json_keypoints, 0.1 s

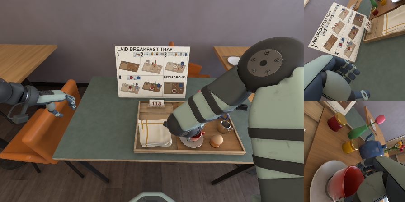R 415 -187 66, -8 -15 -99, 79 -61 3, 65, tips 13 -2 105, 18 75 106, 3 76 106, -11 72 102. L 434 332 204, 0 -1 -100, -77 64 -1, 33, tips 13 -16 104, 18 -62 105, 3 -63 105, -10 -63 102. Base. Head 0 49. Camera 132 2 609, 66 0 -75, 0 -100 0
{"right": {"points": [425.2, -168.9, 184.1, 381.7, -161.0, 64.8, 448.9, -212.7, 67.0], "thumb": [13.0, -1.8, 104.9], "index": [17.9, 75.4, 105.8], "middle": [3.4, 75.9, 105.7], "ring": [-10.6, 71.8, 101.9]}, "left": {"points": [434.1, 333.6, 324.4, 413.9, 349.3, 204.2, 455.0, 315.2, 204.7], "thumb": [12.8, -16.3, 104.1], "index": [18.2, -62.1, 105.1], "middle": [3.0, -62.5, 105.0], "ring": [-10.4, -62.7, 102.4]}, "base": [0.0, 0.0, 0.000], "head": [-0.001, 0.851]}

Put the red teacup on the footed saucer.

{"right": {"points": [425.1, -169.1, 184.1, 379.0, -159.1, 64.6, 451.5, -214.9, 67.0], "thumb": [13.0, -6.0, 104.4], "index": [17.9, 80.4, 106.3], "middle": [3.4, 81.5, 105.7], "ring": [-10.6, 77.3, 101.9]}, "left": {"points": [434.3, 333.5, 324.4, 413.8, 349.3, 204.2, 455.4, 314.9, 204.7], "thumb": [12.9, -16.1, 104.1], "index": [18.1, -62.0, 105.1], "middle": [3.5, -63.3, 105.3], "ring": [-10.4, -63.0, 102.3]}, "base": [0.2, -0.2, 0.000]}
